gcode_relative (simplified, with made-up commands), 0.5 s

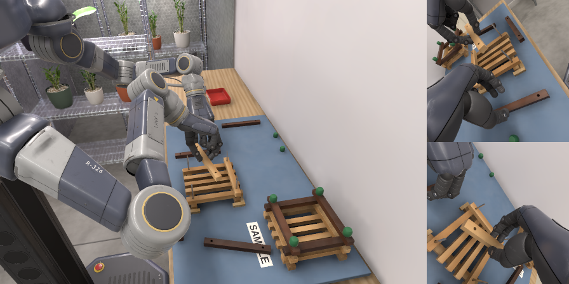R 437 -34 138, 5 -20 -98, 97 23 0, 12, tips 15 33 124, 23 59 125, 6 60 125, -10 43 56, -22 42 51. L 433 127 85, -1 0 -100, -10 99 0, 28, tips 15 -25 125, 24 -68 126, 6 -68 125, -10 -41 66, -21 -39 59. Base. Camera 373 -596 586, 13 80 -58, 98 -18 -3

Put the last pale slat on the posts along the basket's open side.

T1 G91 G1 X-41.4 Y12.0 Z-14.3 A-0.1 B-0.1 C-12.3 S0.0
T2 G91 G1 X-0.7 Y2.1 Z-20.2 A-0.3 B-0.2 C-6.0 S27.6
